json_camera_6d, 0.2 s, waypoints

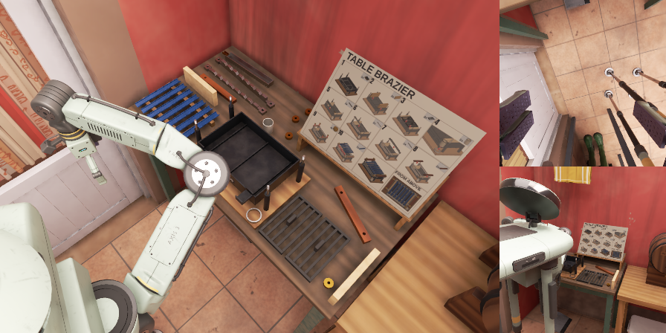R -416 -6 953, 0 54 84, 46 75 -48, 120. Base. Camera 1022, 0 -54 -84
{"arm": {"position": [-0.416, -0.006, 0.953], "rotation": [0.887, -0.389, 0.249, 0.462, 0.748, -0.476], "gripper": 0.120}, "base": [0.000, 0.000, 0.000]}

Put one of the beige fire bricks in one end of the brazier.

{"arm": {"position": [-0.416, -0.006, 0.953], "rotation": [0.887, -0.389, 0.249, 0.462, 0.748, -0.476], "gripper": 0.080}, "base": [0.000, 0.000, 0.000]}
